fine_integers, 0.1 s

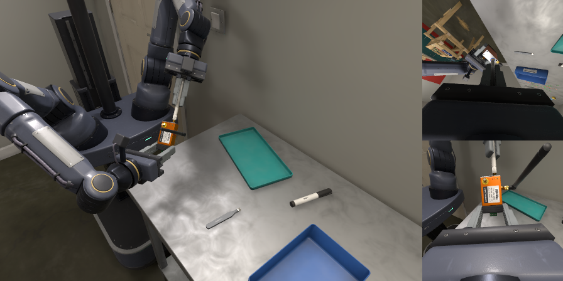R 475 -19 159, -39 89 -24, 89 43 14, 44. L 428 71 251, 40 -60 -70, 55 76 -34, 8. Camera 984 -245 643, -60 47 -65, 62 78 -2
47490,-1905,15911,-9312,-16757,-9090,4427,42843,7134,25085,5918,23893,-7048,789

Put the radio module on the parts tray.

47459,-1921,15895,-9252,-16856,-9072,3466,42818,7186,25121,11340,21089,-4789,0
